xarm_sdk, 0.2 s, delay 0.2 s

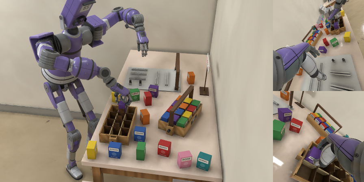R 571 -35 102, -1 -1 -100, 82 57 -2, 34, tips 15 21 124, 23 70 125, 7 70 125, -10 43 56. L 341 358 223, 0 0 -100, -92 39 0, 74, tips 15 -2 125, 24 -91 126, 6 -91 125, -10 -40 66. Base. Camera 1619 -986 1064, -60 60 -53, 71 70 0
right.set_servo_cartesian([570.9, -34.7, 102.0, -179.0, -0.1, 124.5])
right.set_gripper_position(304)
right.move_thumb(15.2, 20.8, 124.1)
right.move_index(23.3, 69.9, 125.1)
right.move_middle(6.7, 70.1, 125.1)
right.move_ring(-10.2, 42.6, 56.2)
left.set_servo_cartesian([341.2, 358.3, 222.6, -179.9, 0.0, -113.2])
left.set_gripper_position(657)
left.move_thumb(15.0, -2.0, 124.6)
left.move_index(23.7, -91.2, 125.6)
left.move_middle(6.1, -91.2, 125.3)
left.move_ring(-9.9, -40.2, 65.8)
base.move(0.0, 0.0, 0.0)

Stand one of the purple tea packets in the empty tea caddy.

right.set_servo_cartesian([570.9, -34.7, 90.8, -179.0, -0.1, 124.5])
right.set_gripper_position(173)
right.move_thumb(16.4, 40.2, 119.9)
right.move_index(22.2, 60.2, 122.9)
right.move_middle(6.2, 61.4, 122.7)
left.set_servo_cartesian([341.4, 358.2, 222.6, -179.9, 0.0, -113.2])
left.set_gripper_position(659)
left.move_thumb(15.1, -1.8, 124.3)
left.move_index(23.7, -91.3, 125.6)
left.move_middle(6.1, -91.4, 125.4)
left.move_ring(-9.9, -40.2, 65.1)
